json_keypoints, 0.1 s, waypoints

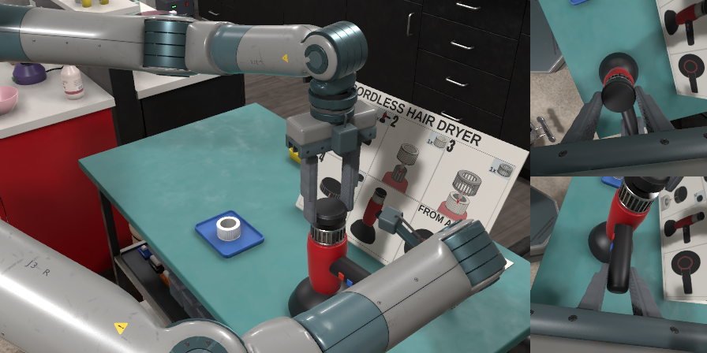R 701 -266 125, -4 64 -77, 93 30 20, 34. L 664 -151 221, 0 0 -100, 99 16 0, 57. Base. Camera 344 -876 770, 24 81 -53, 95 -30 -3
{"right": {"points": [705.8, -342.1, 217.6, 676.2, -273.9, 119.7, 726.2, -257.6, 130.7]}, "left": {"points": [663.8, -151.5, 341.1, 701.7, -145.0, 221.1, 625.8, -157.2, 221.1]}, "base": [0.0, 0.0, 0.000]}

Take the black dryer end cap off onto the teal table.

{"right": {"points": [704.8, -341.8, 218.4, 681.2, -272.0, 121.2, 722.0, -259.2, 130.3]}, "left": {"points": [687.1, -94.9, 363.5, 720.7, -96.5, 243.6, 653.8, -93.8, 243.5]}, "base": [-0.5, -0.2, 0.000]}
